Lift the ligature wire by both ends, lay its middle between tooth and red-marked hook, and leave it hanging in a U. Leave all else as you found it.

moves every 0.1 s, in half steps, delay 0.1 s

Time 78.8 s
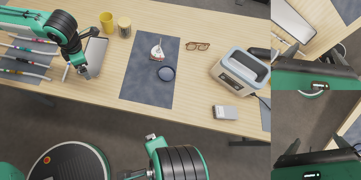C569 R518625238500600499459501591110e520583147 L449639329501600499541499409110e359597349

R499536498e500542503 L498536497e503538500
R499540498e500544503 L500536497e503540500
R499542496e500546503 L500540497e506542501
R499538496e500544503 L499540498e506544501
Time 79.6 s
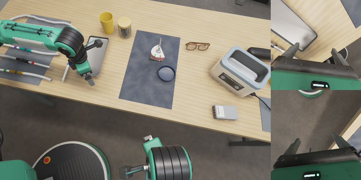C569 R519638239500600499459501591110e520596147 L449652329501600499541499409110e359611349

hold
hold
R506502511508506497500 L520498500506504498500
R513502523516512491460 L543496500512510496460
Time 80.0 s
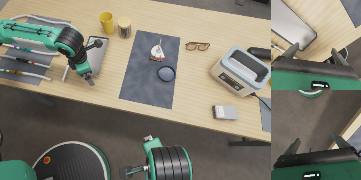C569 R519638239501600501461499592110e520597147 L450652329501600501540500408110e360611349

R520502533523516487460 L564494499519516496460
R523502540528520487460 L574494499524518495460
R524502545529522485464 L579494498525518493460
R522502546532522486500 L580496497525520493472e580470492
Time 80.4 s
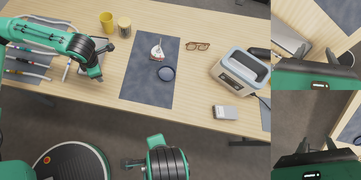C569 R524639248512598518473486595039e521598146 L466651329506599516529514405047e375605349

R522502546533520487500 L580498497526520495500e577468489
R524502545532520489500 L582498496528518497500
R524502545533520490500 L581500494528518497500
R523500543534520492500 L579500495526518498500
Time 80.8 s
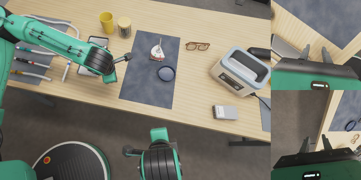C569 R529640258525590537486466593040e521601146 L483651328511594534516532407041e392599346

R523498543536518491500 L579500498526518498500
R523500543536518491500 L579502498527518499500e578482474
R524500545537518492500 L579506498528518501500e580484470
R524498545536516495500 L580506500528518501500e580490467
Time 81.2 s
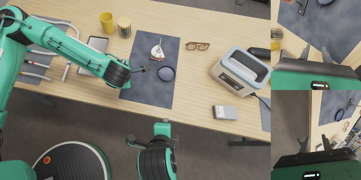C569 R535640268537576554495443582040e523606146 L500652328516585549504549413041e408595340

R523498543538514497500 L578510504527516502500e575496466
R521498541538514497500 L578510506528516501500
R521496537535512496500 L571514511527514502500
R518496537533510497500 L562516516524512502500
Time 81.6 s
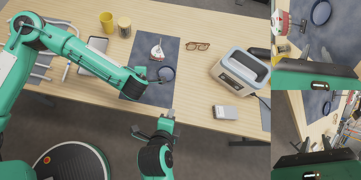C569 R540640278545558568501424565040e524614148 L517655329521575563494566425041e423595333

R515498529526508498500 L546516518520510503500
R509498521520506497500 L532514516514508502500
R503496510512504499500 L513506510508504501500
hold
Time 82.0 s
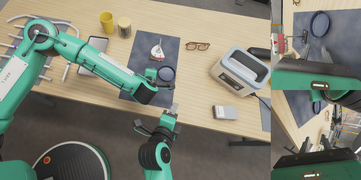C569 R542641283549548573503415553040e524620150 L525658333523568570489573432041e429597330

L499498498
hold
hold
hold
R499496496 L496496498
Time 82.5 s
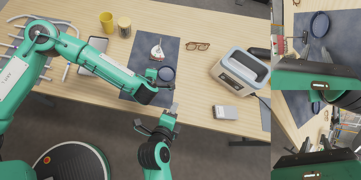C569 R543640283549547573503415553040e524620150 L525659333523568570489573433041e429598329

hold
hold
hold
L499500506500500500475
L502504513502500499473e502502499
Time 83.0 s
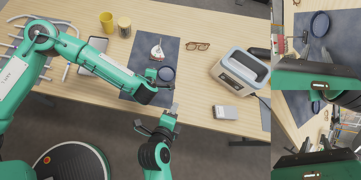C569 R543640282549547573503415553040e524620150 L524658333523568570489573433041e429598330

L503508520e504506499
L504510522e501508502
L504512522
L504514519
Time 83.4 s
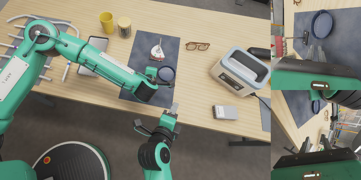C569 R543640282549547573503415553040e524620150 L525661338524567570489574433014e429599330

L504512515499500498500
L503510510
L501504504
L501504504
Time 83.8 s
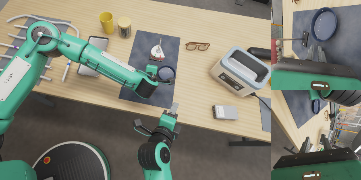C569 R542640282549547573503415553040e524620150 L526663341524567570490573433013e429600331

hold
L500504503500500500487
hold
hold
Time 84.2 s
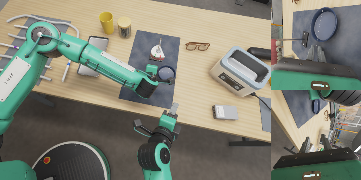C569 R543640282549547573503415553040e524620150 L526664341524568570490573433000e429601331

hold
hold
hold
hold
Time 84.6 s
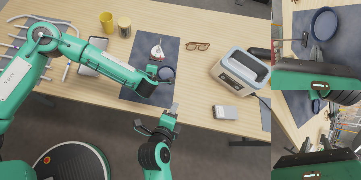C569 R543640282549547573503415553040e524620150 L526664341524568570490573433000e429601331

hold
hold
R499498498
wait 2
L499494496
L498490491
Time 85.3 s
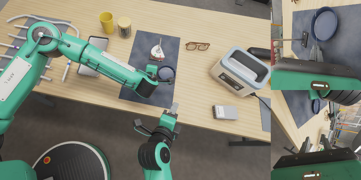C569 R543640282549547573503415553040e524620150 L526664341524568570490573433000e429601331

R500498503503500500500 L496486485494500502500
R499498508504500499500 L494484482485498504500
R499500516507500500500 L491482482477496503500
R500502523510500500500 L488480481472496503500
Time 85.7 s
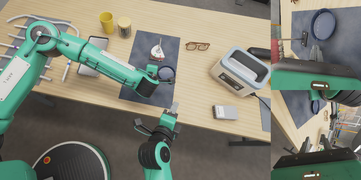C569 R543640284549545575502414551040e524622151 L526661338522574563489566426000e427600331

R500502530510500500500 L486478481468496504500
R500502533509500498500 L484480479468496504500
R499502536509500498500 L483480480470496503500
R502504536510500500500 L481480482470496503500e486498508
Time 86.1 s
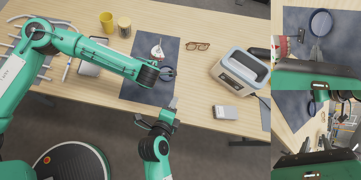C569 R543641291549540577502411545040e523626157 L523658334518586547490549414000e423600334

R503504538510500500500 L481480482470496503500
R500504540510500500500 L481480482470496503500
R501504542509500498500 L480482483470496503500
R501502542509500498500 L481480484470496503500
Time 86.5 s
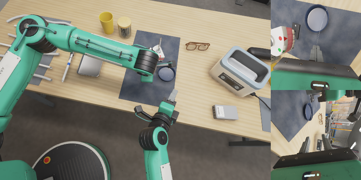C569 R544643300549535580502408539040e521630164 L519654331516595527491529405000e419600336

R503504543510500500500e486516541 L480478483470496503500
R501506544510500500500 L481480482470496503500
R501504542509500498500 L482482486471496502500
R502502539509500498500 L486484488474496502500
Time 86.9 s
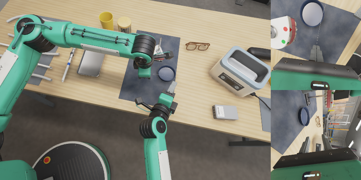C569 R545644310549530582502406533040e518634173 L515650328513599505494506400000e416602339

R501502532507500500500 L489486488478498501500
R500502520 L491490492484498502500
R499498508503500500500
R498498501
